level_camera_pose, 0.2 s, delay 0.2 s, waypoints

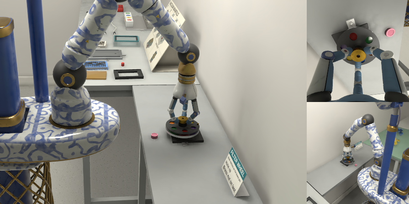R 139 749 1398, 0 100 -1, -77 0 64, 32, tips 0 -23 146, 22 12 146, -20 12 146. Base. Camera 817, 2 44 90, 100 -4 0
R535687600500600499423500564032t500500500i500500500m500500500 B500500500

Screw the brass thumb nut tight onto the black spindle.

R535687599500600499462500593017t500515493i479490489m520488489
